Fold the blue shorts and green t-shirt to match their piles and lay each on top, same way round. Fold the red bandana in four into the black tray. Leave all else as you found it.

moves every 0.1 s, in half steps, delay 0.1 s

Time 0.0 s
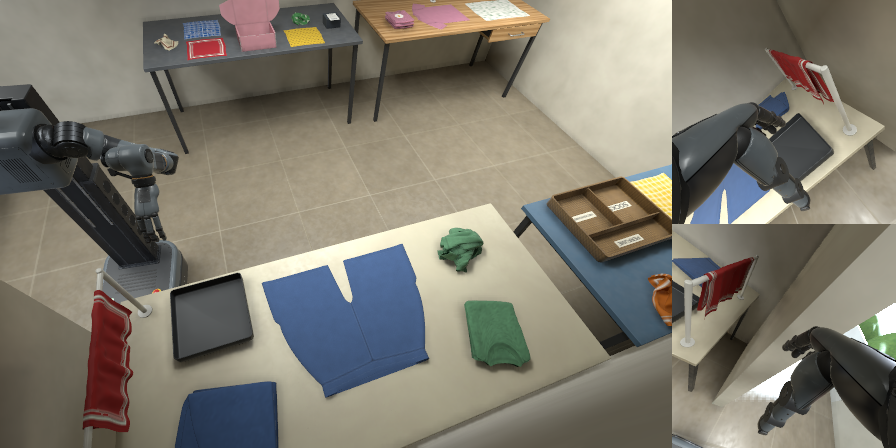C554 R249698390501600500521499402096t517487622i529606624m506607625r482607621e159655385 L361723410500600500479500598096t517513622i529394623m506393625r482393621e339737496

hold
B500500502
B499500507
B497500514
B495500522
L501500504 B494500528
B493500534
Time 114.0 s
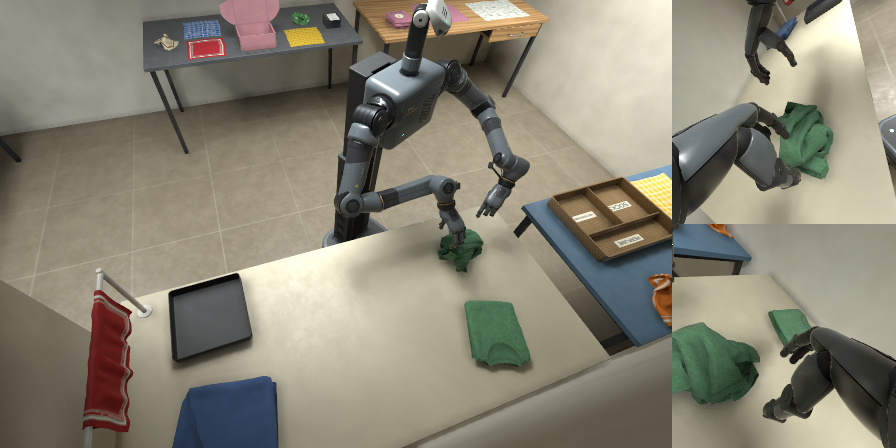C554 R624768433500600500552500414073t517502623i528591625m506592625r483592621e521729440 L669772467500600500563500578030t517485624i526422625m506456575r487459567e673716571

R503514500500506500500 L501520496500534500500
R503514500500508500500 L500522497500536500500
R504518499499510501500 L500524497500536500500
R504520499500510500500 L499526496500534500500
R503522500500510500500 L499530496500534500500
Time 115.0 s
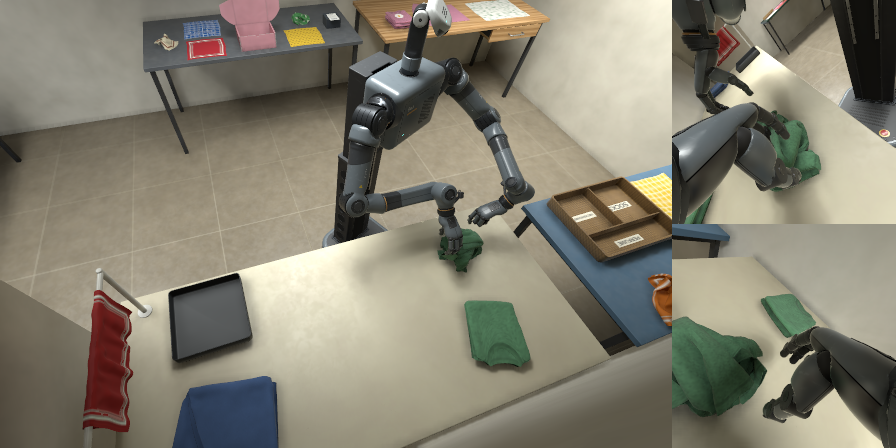C554 R626780433500600500535500406073t517502623i528591625m506592625r483592621e526734445 L669788465500600500597500522030t517485624i526422625m506456575r487459567e672717549

R500512500500506500500 L499516499500514500500
L499508501500506500500
R500500503
hold
R500500500
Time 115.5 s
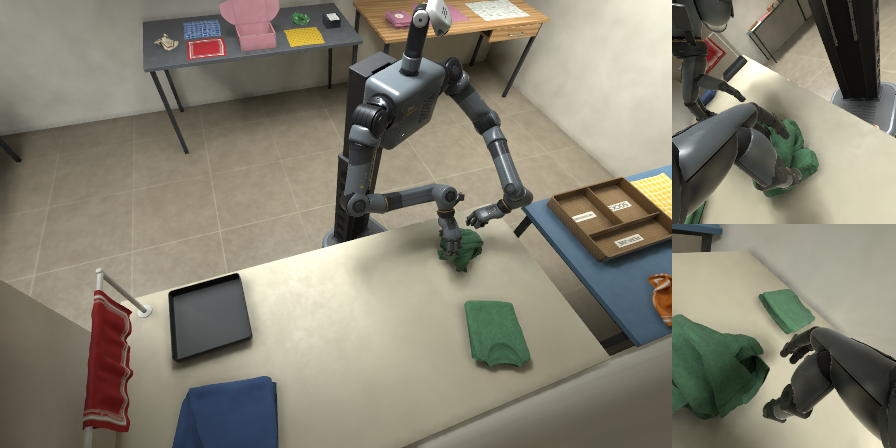C554 R626782433500600500532500405073t517502623i528591625m506592625r483592621e527734446 L668791465500600500599500516030t517485624i526422625m506456575r487459567e671717546

hold
hold
R499500499
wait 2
R500510500 L500504500
R500520500 L500512500
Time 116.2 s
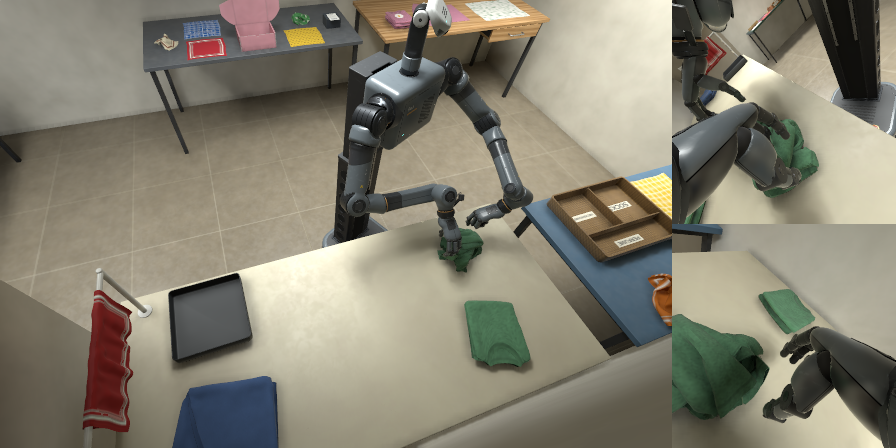C554 R626782433500600500532500405073t517502623i528591625m506592625r483592621e527734446 L668791465500600500599500516030t517485624i526422625m506456575r487459567e671717546

R501530501 L497518500
R503536503 L496522501
R501540501 L499524501
R501540501500498500500 L499524501
R503540503e507502501 L500526500
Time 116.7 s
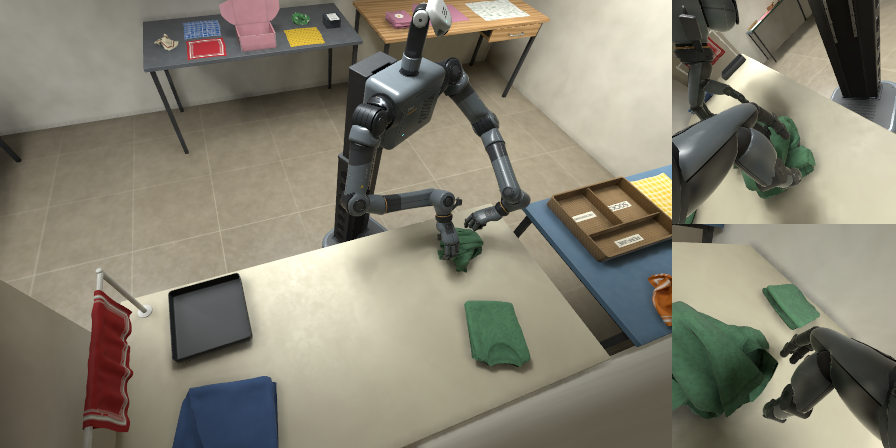C554 R626792433500600500532500405073t517502623i528591625m506592625r483592621e527736448 L668796465500600500599500516030t517485624i526422625m506456575r487459567e669719544

R503540503500500500500e510502501 L500526500
R504540501 L501524499
R504538501 L500524497
R501530501 L500518497
R501520501 L500512497
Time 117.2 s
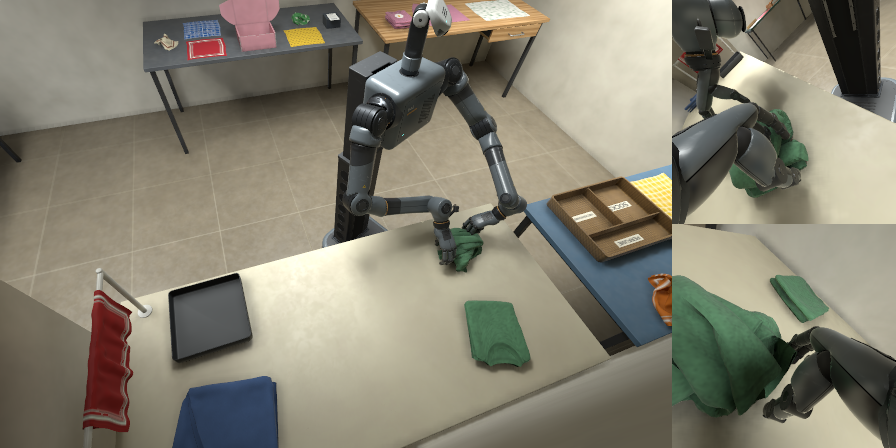C554 R627803433500600500533500406073t517502623i528591625m506592625r483592621e530737450 L668803465500600500599500516030t517485624i526422625m506456575r487459567e667720541

R500510500 L500506500
hold
hold
L500500500
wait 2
L500500500
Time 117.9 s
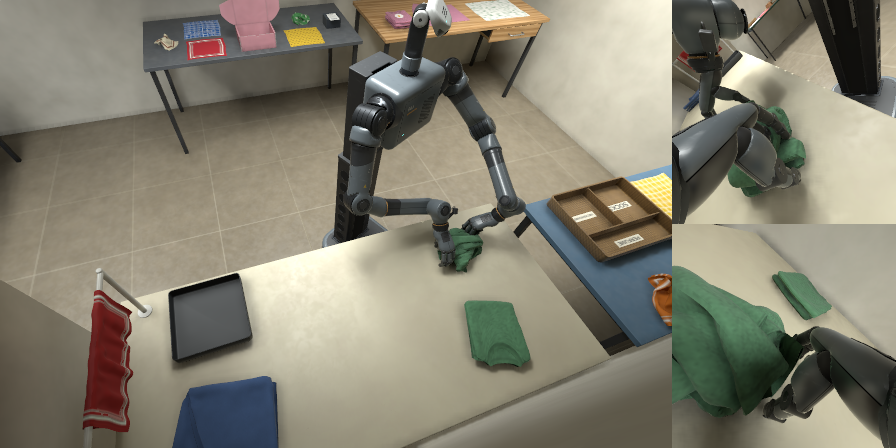C554 R627805433500600500533500406073t517502623i528591625m506592625r483592621e530737450 L668805465500600500599500516030t517485624i526422625m506456575r487459567e666721540

R500502500 L500502500
R500504500 L500504500
R500506500
R500506500 L500504500
R499504501 L500504500
R499504501 L500504500
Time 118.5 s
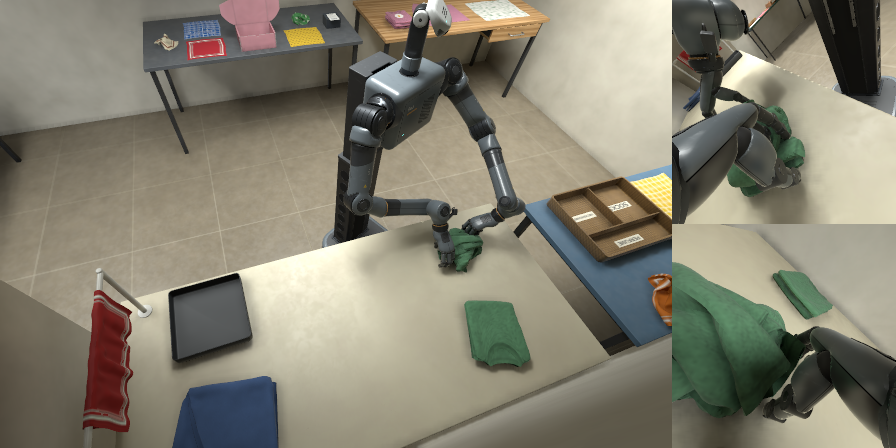C554 R627806433500600500533500406073t517502623i528591625m506592625r483592621e530737450 L668806465500600500599500516030t517485624i526422625m506456575r487459567e666721540

R500504500 L500504500
R500504500
R500504500 L500502500
R501504501t500502500r500495500 L500504500t500497500i500503500
Rt500509501i500496501m500498500r501494500 Lt500492499i499507499m500500498r500500498
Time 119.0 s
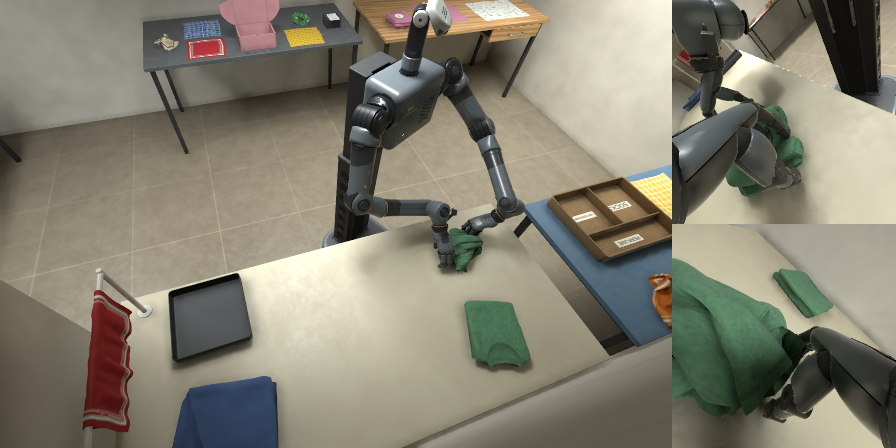C554 R627807433500600500533500406073t517502623i528591625m506592625r483592621e531737450 L668806465500600500599500516030t517485624i526422625m506456575r487459567e665721539

Rt501519500i499490500m500495500 L500502500t500497500i500502500m500501500r500501500
R500502500t501527498i499485500m500491499 L500502500t500501500
Rt501522497i499487499m500491499r500497500 L501502501t500503500m500500501r500500501
R500504500t499487500i501505500m500500501r500502500 L501502501i500498500
Rt499479501i501510500m500504501 L500504500
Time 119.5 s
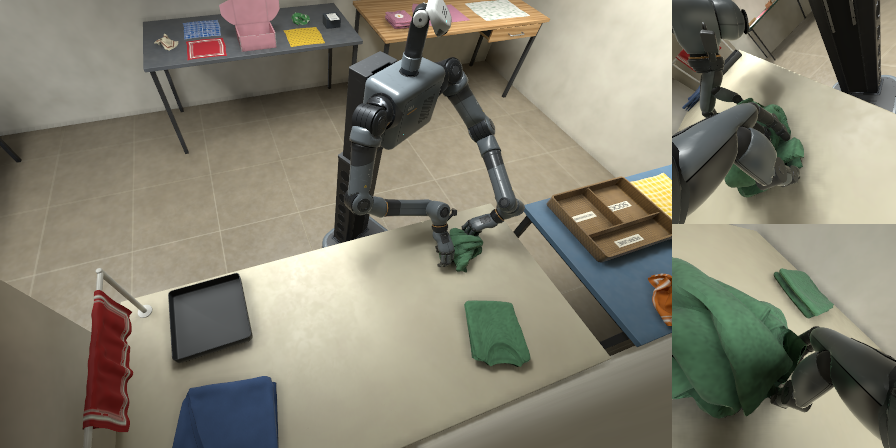C554 R627807433500600500533500406036t518528622i526577625m506583624r484585621e531737451 L668807465500600500599500516026t517483623i526425625m506457575r487460567e665721539

Ri501514500
Ri501509499 Li500498500
R499504499i500501500m500503500
Rt500502500i500499500m500501500r500497500 Lt500497500i500502500
Rt500507500i500496500m500499500r500494500 L500504500t500490499i499509499m500500498r500500498
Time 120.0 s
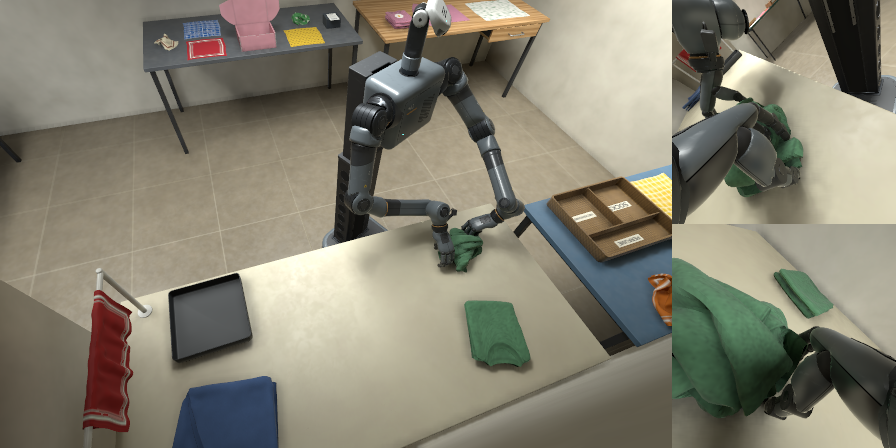C554 R627807434500600500533500406066t517505623i528590625m506586624r484588621e531737451 L668807465500600500599500516027t517483623i526424625m506456575r487460567e665721538

R499504499t501515499i500493500m500496500 Lt501483497i499516497m500500497r500500497
Rt501521498i499490500m500494500r500500499 Lt501482496i498518496
Rt501516499i499491500r500502500 Lt501490498i499510498m500500497r500500497
R500506500t500507500m500494500r501494500 Lt500498500i500502500m500500497r500500497
Rt500494501i500499500r501490500 L500502500t499503502i500497502m500500497
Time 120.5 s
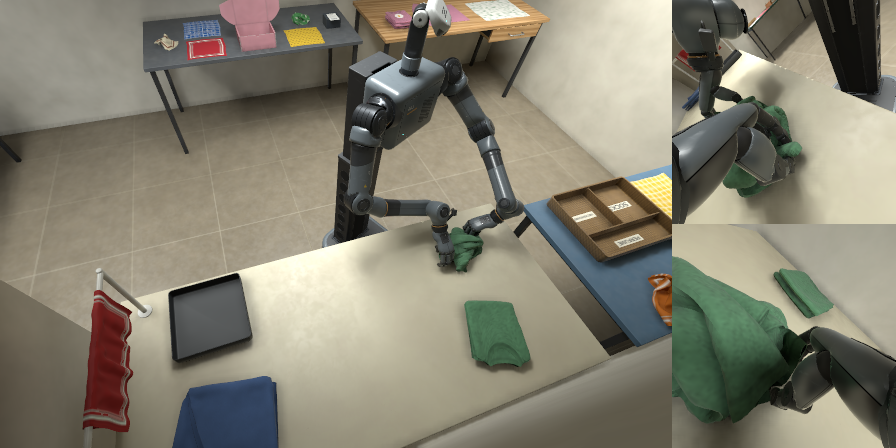C554 R627807433500600500533500406039t518525622i527581625m506581624r484585621e531737451 L668808465500600500599500516001t518466620i525441622m506456571r487460563e665721538

Rt499483501i500503500m500503501r500501500 Lt499503502i500497502m500500497r500500497
R500500500500500500500t499479501i500505500m500507501r499506500 L500500500t499503502i500497502m500500497
Rt499480500i500505500 Lt500501501i500498501r500499498
Rt500489500i500502500m500505500 Lt500499500i500500501m500500499r500499500
Rt501500500
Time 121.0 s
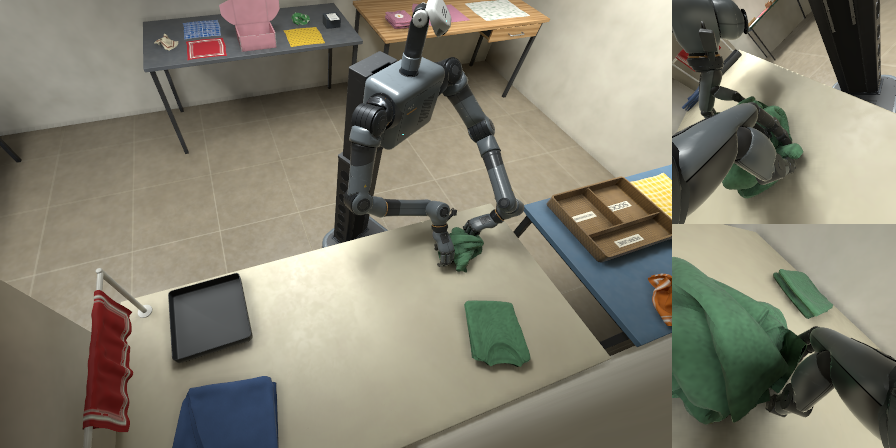C554 R627807433500600499533499406063t516505623i527585625m506584625r484584621e531737451 L668807465500600500599500516005t517469623i525439623m506456567r487459560e665721538

Rt500505500m500503500 Lm500500501
Rt500502500i500499500m500501500 Lt500499500
Rt500501500 Lt501493499i500505499r500500501
R501502499t500505500i500496500m500498500 Lt501487497i499512496r500500499
Rt500511500i500494500m500496500 Lt502484495i499515494m500500498
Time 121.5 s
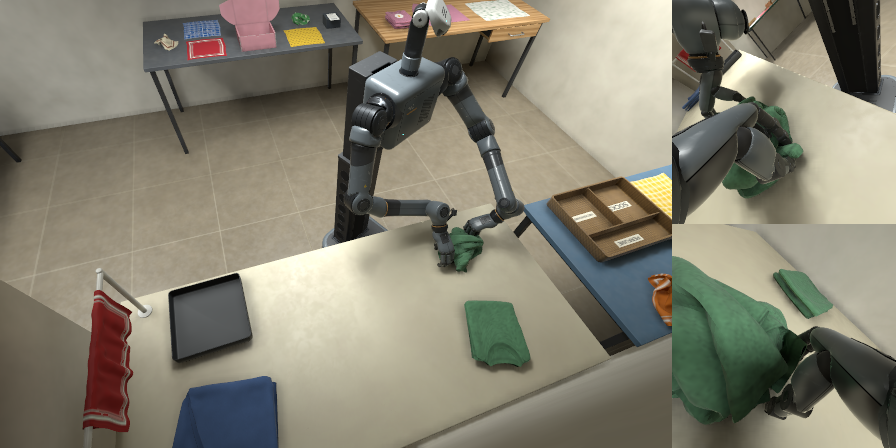C554 R627807433500600499533499406062t517506623i527585625m506586624r484585621e531737451 L668807465500600500599500516001t517466622i525441624m506456568r487458560e665721538

Rt501517499i499491499m500494499r500497500 Lt501488496i499511496m500500497r500499497
R500504500t502529495i499484498m500490498 L500500500t502484494i499515494
Rt502528494i499484497m500489498r501490500 Lt502483494i499516493m500499498r500499498
R500502500t501515497i499490499m500491500r501489500 L500502500t504472487i498526486
Rt500499501m500494501r501487500 Lt505470485i498528484m500499499
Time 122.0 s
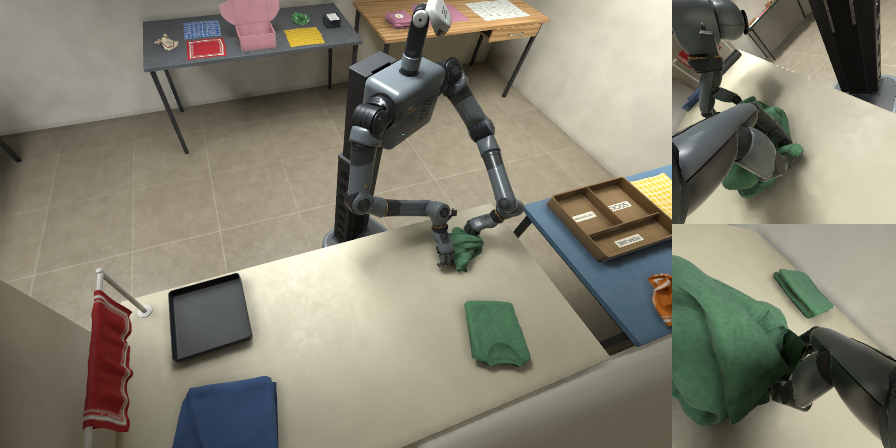C554 R627808433500600500533499406017t518536619i525566622m506574623r485578621e531738451 L668807465500600500599500516000t517463622i524444623m506455565r486457557e665721539

R500500500t499492503i500500501m500496501r501490500 L500502500t505470486m500500499
R500502500t499492503i500501501m500497501r501492500 Lt505472487i498526486
R500504500t499494502i500501501r500495500 Lt506474488i498524487r500500499
Rr500496500 Lt506476490i498522489
Rt500496501m500499500r500497500 Lt506479492i498519491
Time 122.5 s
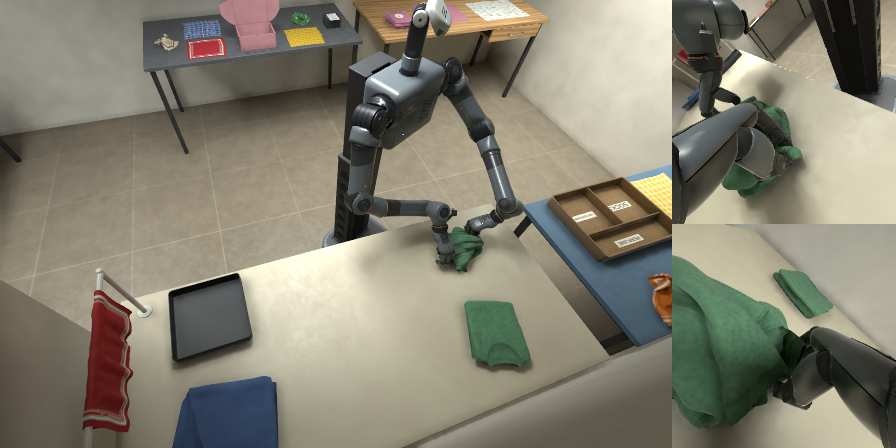C554 R627807433500600499533499406020t517531622i525566624m506568624r486565621e531737451 L668807465500600500599500516000t513462622i524446623m506455564r486457557e665721538

Lt506481493i499517492
R499504501t500495501i500501501r500501500 Lt508469485i498527484
Rt499492502i500505501m500503501r499506500 Lt509465482i498531480
Rt499490502i501508501m500507501r499511500 Lt509465481i497532479
R500504500t499490501i501509501r499511500 Lt510466481
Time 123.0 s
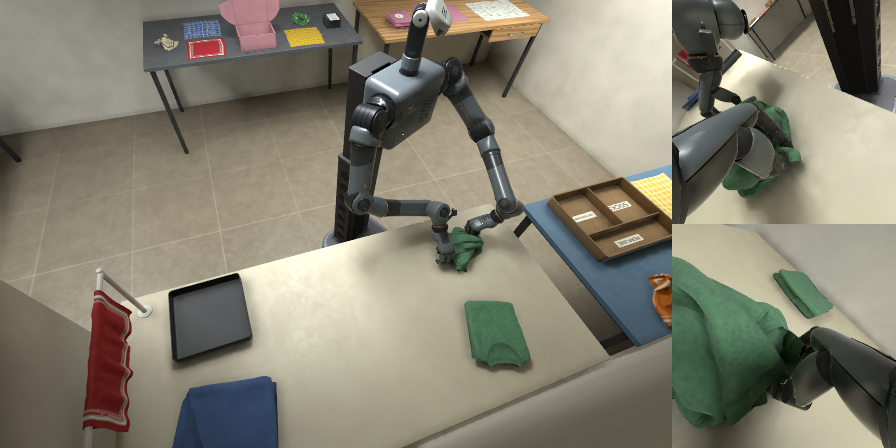C554 R627807433501600499533499406027t517527623i526569625m506571625r486568621e531738451 L668808465500600500599500516000t509459621i524449622m506455564r486457556e665721538

Rt500490500i501508500m500505500 Lt512467482
R499504501t500490500
Rt500492500i500504500m500502500 L500502500t515472485i498524483
R497502500i500503500m500502500 Lt515475487i498520486
hold
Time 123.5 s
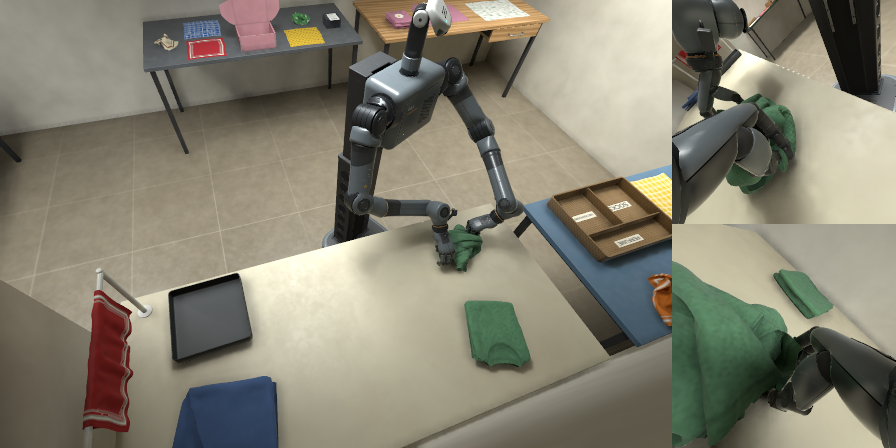C554 R627807433500600499533499406044t517515623i526577625m506575624r485575621e531738451 L668808465500600500599500516000t505450617i523461616m506454563r486457556e665721538

Ri500501500 L500502500i499516489
Rt500505500i500498500m500499500r500495500
Rt500512499i500494499m500497499r500499500
R500504500t501519497i499490499m500495499r500501500
Rt501519497i499491499m500495499r500498500 L501502499
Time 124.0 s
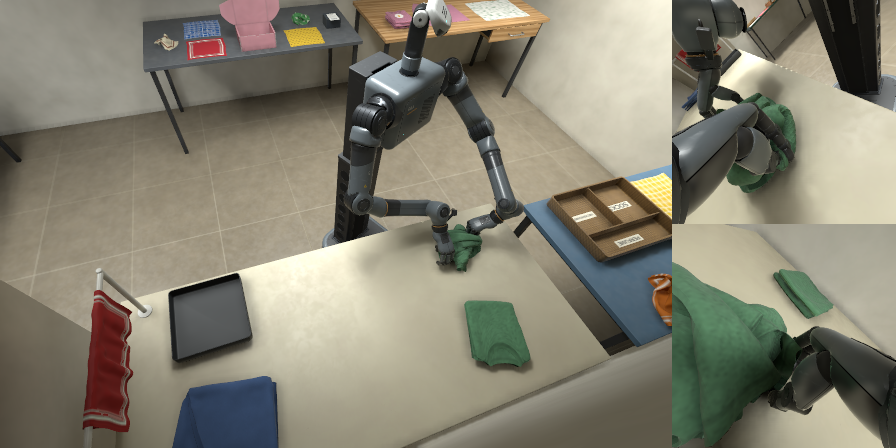C554 R627807433500600500533500406033t517523623i526573624m506574624r485574621e531738451 L668808465500600500599500516000t505448616i523462616m506454564r486457556e665721538

Rt500495501i500503501m500502501r500502500
R500500500i501507501 L500500500t515479489
Ri501509501
Rt500492501i501506501
R500502500t500494500i500501500
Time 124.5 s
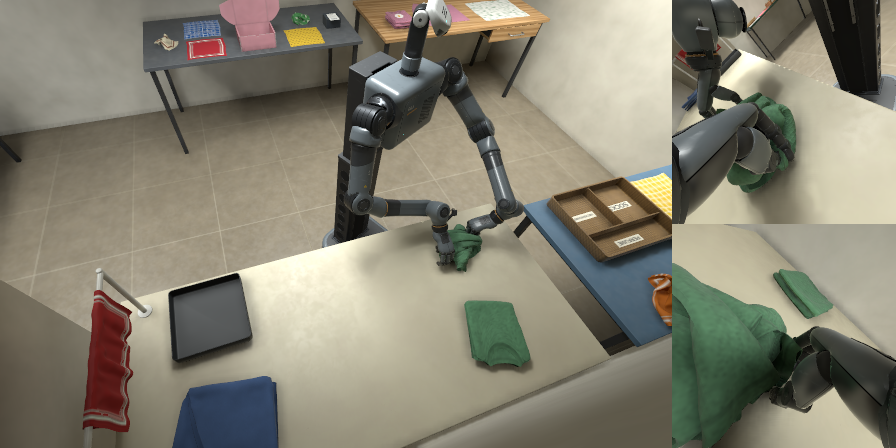C554 R627807433500600499533499406039t517520623i526577625m506575625r485575621e531738451 L668808465500600500599500516000t505448616i523463616m506454564r486457556e664721538

Ri500498500
Rt500496500
hold
Rt500503500i500496500m500496500r500496500
Rt500505500i499495500m500495500r500494500
Ri499495500m500495500
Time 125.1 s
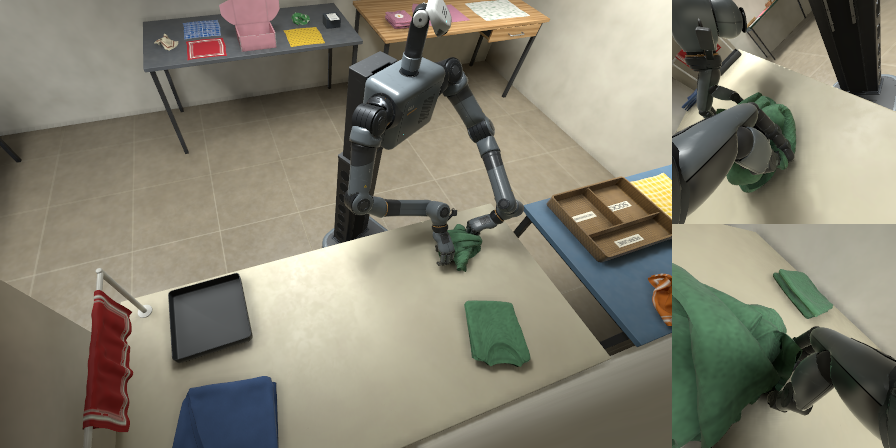C554 R627807433500600499533499406039t517517623i526574625m506572625r485572621e531738451 L668808465500600500599500516000t505448617i523463616m506454564r486457556e664721538

Rt500505500i499494500m500495500r500494500
Rt500505500i499494500m500495500r501494500
Ri499494500m500495500r501494500
Rt500505500i499494500m500495500r501494500
Rt500505500i499494500m500495500r501494500
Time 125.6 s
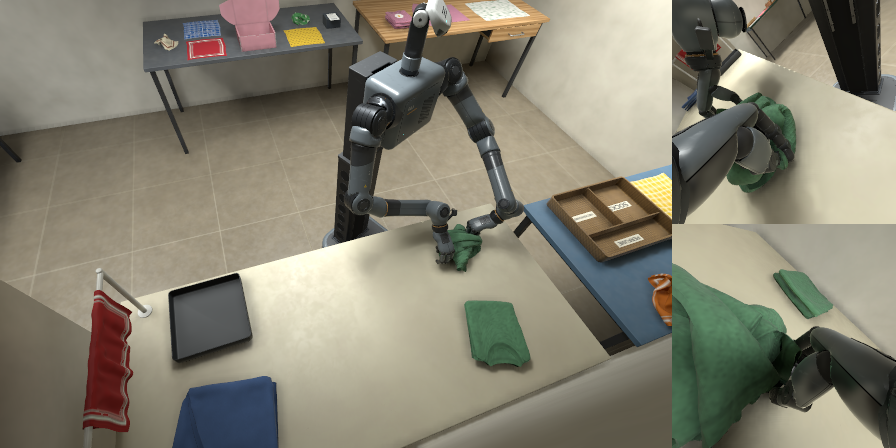C554 R627807433500600499533499406026t517523624i525566625m506565625r486564621e531738451 L668808465500600500599500516000t505448617i523463616m506454564r486457556e664721538

Rt500505500i499493500m500495500r501494500
Rt500505500i499493500m500495500r501494500
Rt500505500i499493499m500495500r501494500
Rt500505500i499492499m500495500r501494500
Rt500506500i499493499m500494500r501494499
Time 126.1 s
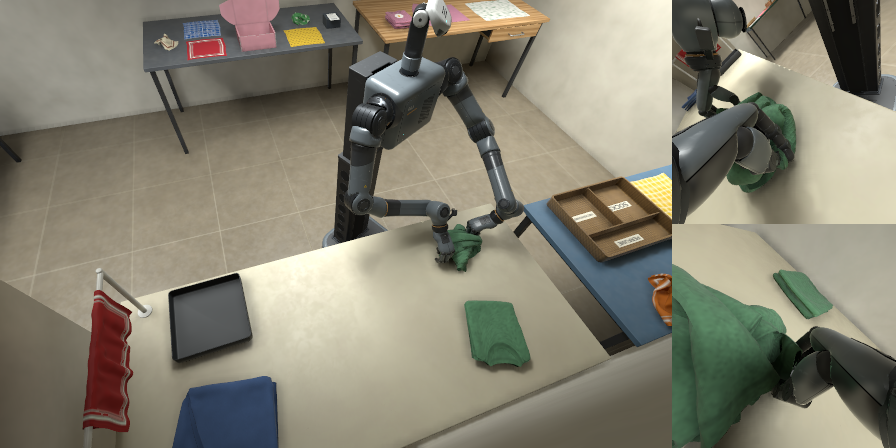C554 R627807433500600499533499406011t517529624i524557625m506558625r487555622e531738451 L668808465500600500599500516000t505448617i523463616m506454564r486457556e664721538

Rt500506500i500495500m500494500r501494499
Rt500507500i500495500m500494500r500495500
Rt500507500i500495500m500494500
Rt500508500i500495499m500495500r500498500
Rt500510499
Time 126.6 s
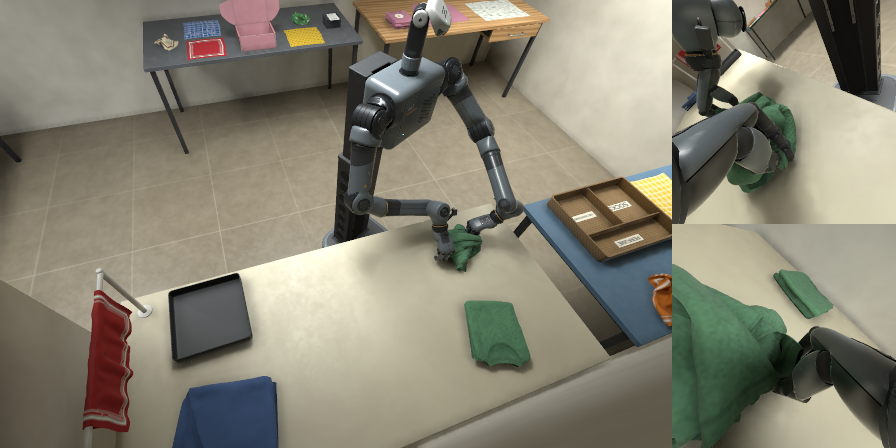C554 R627807433500600500533500406001t516533625i524551625m506550626r487548621e531737451 L668808465500600500599500516000t505448617i523463616m506454564r486457556e664721538

Rt501509498m500497499
Rt503526490i499486494m500492495
Rt505539481i498477489m500488493
Rt507546475i498473486m500486491
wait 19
R496496499 L501492499
R494486497 L503484500
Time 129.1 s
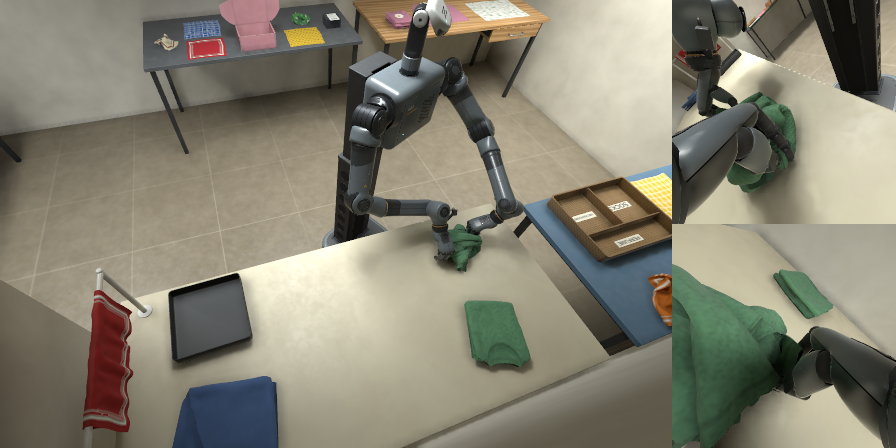C554 R627807433500600500533499406000t516536625i524551625m506549625r487548621e530737451 L668808465500600500599500516000t505448617i523463616m506454564r486457556e665721538

R493476496 L504476501
R490468496 L503470503
R489466494m500486492 L503470503
R486468494 L506474503
R486468492 L507476501
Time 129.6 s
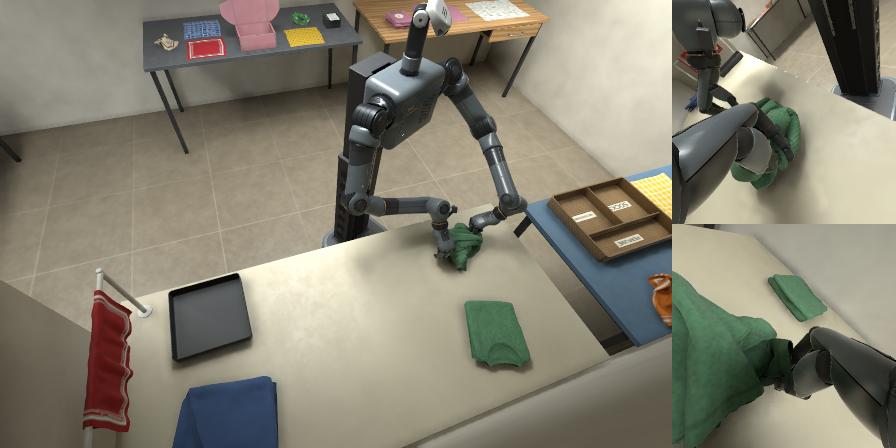C554 R625799432500600499533499406000t515538624i524550625m506549625r487548621e526736449 L669801465500600500599500516000t505448617i523463616m506454564r486457556e668720542

R486468492 L507476501
R486468492 L507476501
R486470492e483488486 L508478500
R484470490 L511480500
R483470489 L511482500
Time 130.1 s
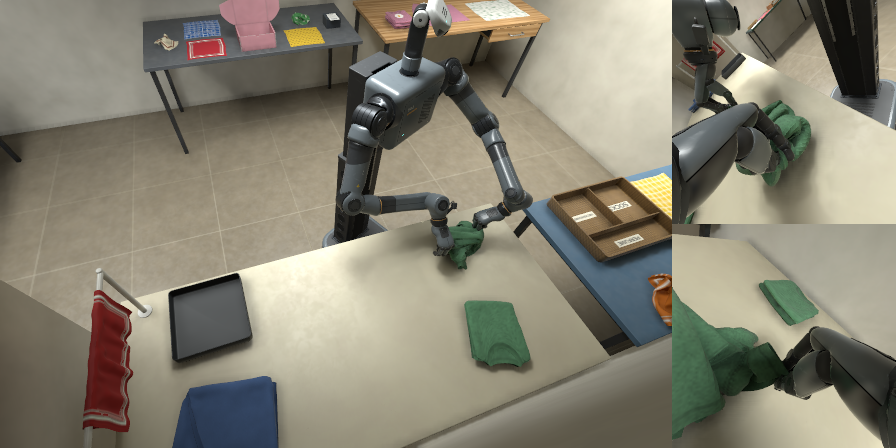C554 R621791430500600499533499406000t515538624i524550625m506549625r487548621e521733446 L672795465500600500599500516000t505448617i523463616m506454564r486457556e670718544

R486478492 L508486500
R491486494 L506492500
R496492496 L503496500
hold
hold
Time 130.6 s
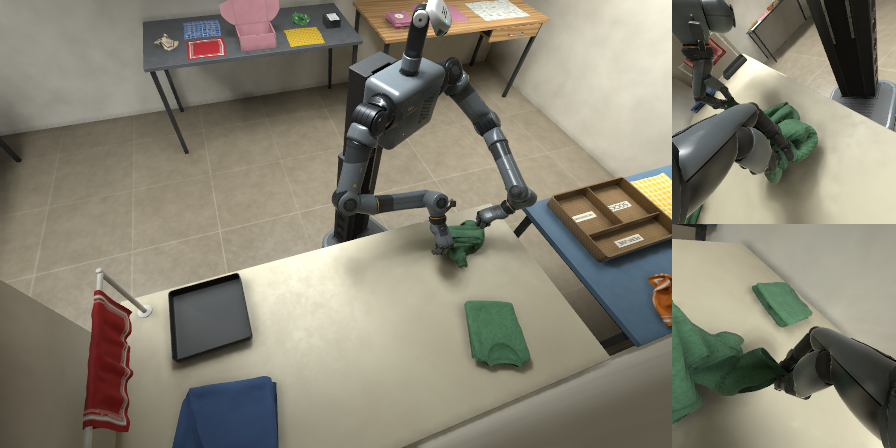C554 R618786428500600499533499406000t515538624i524550625m506549625r487548621e519732445 L673792465500600500599500516000t505448616i523463616m506454564r486457556e671717544

hold
hold
R500500503
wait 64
R497488494500498500500 L499496499500496500500
R494474489499496499500 L496490496500492500500
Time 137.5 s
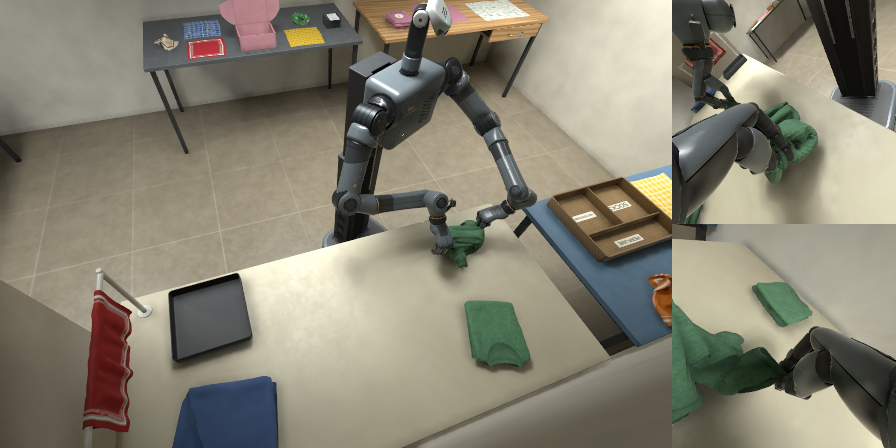C554 R618786428500600500533499406000t515538624i524550625m506549625r487548621e518732445 L673792465500600500599500516000t505448616i523463616m506454564r486457556e671717545

R490462485499496499500 L496484493500490500500
R489454480497494500500 L494482489500488500500
R487452476497492500500e480476477 L494480489500486500500
R489452475497494497500e480474477 L491480489500486500500i499514489
R490450476497494497500 L493482487500486500500
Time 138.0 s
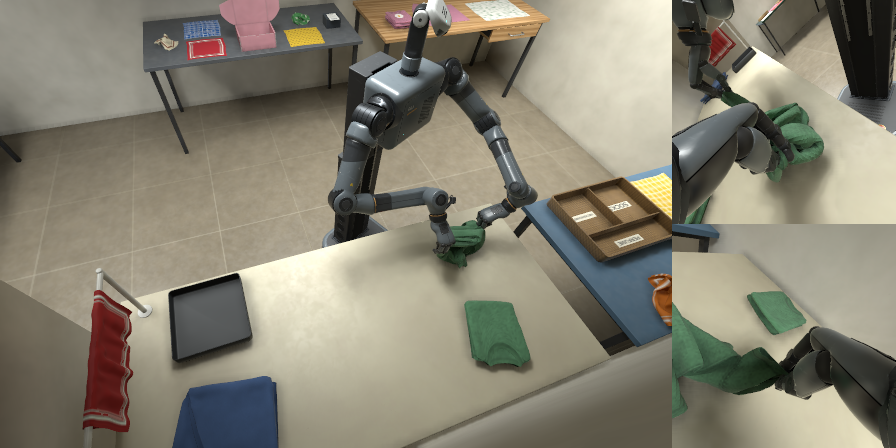C554 R615774422501600497538497408000t515538624i524550625m506549625r487548621e513726440 L672787463500600500596500528000t505448616i523463616m506454564r486457556e672717547

R490450476497492500500t508541477 L493482487499486501500
R490452476497492500500 L493480487499488501500
R491452477497494500500 L491480486500488500500
R490450476497494500500 L493480484500486500500
R491450475497494497500 L493480484500486500500
